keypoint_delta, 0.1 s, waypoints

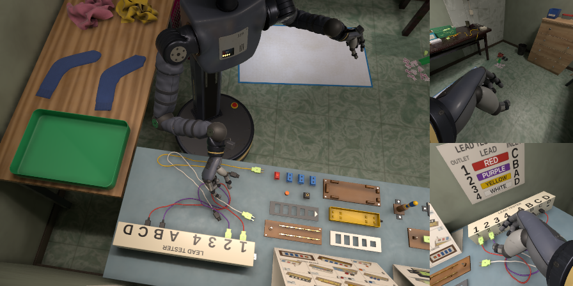R 59 1164 310, 51 65 -56, -74 0 -67, 21, tips 15 21 125, 15 72 125, 6 44 74, -10 40 66, -22 39 59. L 667 1136 938, 48 78 -40, -64 0 -77, 21, tips 15 -22 124, 16 -73 126, 7 -43 74, -10 -41 66, -22 -39 60. Base. Camera 1383, 2 92 40, 100 -2 0

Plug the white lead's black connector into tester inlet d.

R505556483467525498467525512t500500500i500500500m500500500r500500500l500500500 L499500500499500496505500504t500500501i500500500m500500500r500500500l500500500
